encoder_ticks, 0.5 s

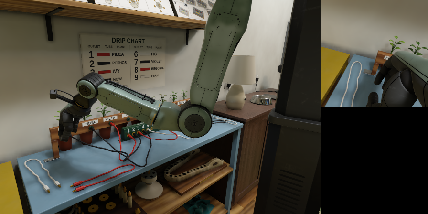R joints -27 6 106 -16 -75 57, 587 234 934, 11 34 -93, 92 -39 -4, 10, tips 22 36 128, 23 77 130, 8 52 90, -13 48 79. Torso joints 744. Base. Camera -109 573 1263, 56 -78 -28, -81 -59 1
1735,2111,3253,1867,1195,2699,10,22,36,128,23,77,130,8,52,90,-13,48,79,744,0,0,2048

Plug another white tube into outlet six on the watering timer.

1796,2109,3241,2076,1247,2412,10,22,36,128,24,77,130,8,53,89,-13,48,80,744,0,0,2048
